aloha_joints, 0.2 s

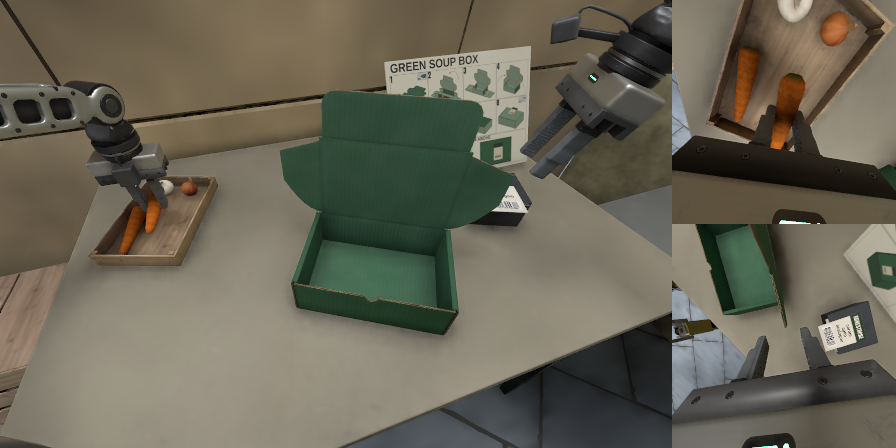R joints 110 42 -105 77 119 -82 -57, 523 -200 251, 1 31 -95, 100 -1 0, 45. L joints 100 60 -121 67 104 -71 30, 490 473 80, 0 0 -100, 45 -89 0, 24. Torso joints 426. Base. Head 11 46. Camera 119 15 481, 69 13 -72, 19 -98 0
[1.739, 1.039, -2.118, 1.163, 1.817, -1.239, 0.527, 0.22, 1.913, 0.737, -1.825, 1.350, 2.084, -1.427, -0.991, 0.41, 0.426, 0.000, 0.000, 0.000, 0.190, 0.799]

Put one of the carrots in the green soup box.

[1.865, 1.076, -2.168, 1.371, 1.779, -1.271, 0.836, 0.17, 1.916, 0.737, -1.824, 1.349, 2.084, -1.429, -0.990, 0.41, 0.425, 0.000, 0.000, 0.000, 0.189, 0.796]
